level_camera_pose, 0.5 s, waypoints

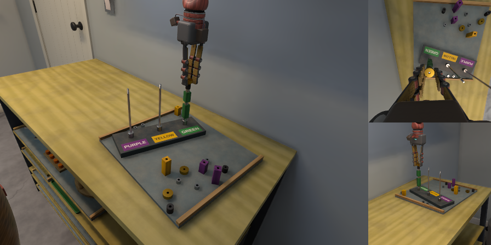R 38 279 706, 0 100 -1, -67 0 -75, 25. Base. Camera 496, 4 54 84, 100 -8 0
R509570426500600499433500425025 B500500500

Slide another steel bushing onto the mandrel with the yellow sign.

R510570426500600500456500410037
